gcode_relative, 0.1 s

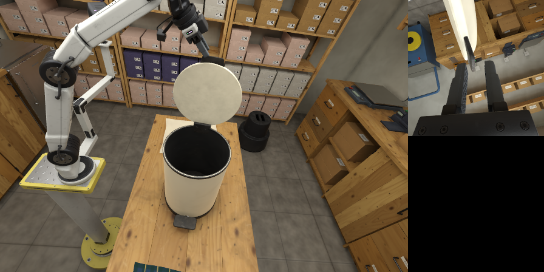R 574 161 634, 59 17 -79, -2 98 20, 20. Camera 557 -432 859, 7 70 -71, 99 2 12

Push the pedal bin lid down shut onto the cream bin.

G91 G1 X2.5 Y-7.0 Z-3.2 A0.8 B1.0 C0.2 S19.8
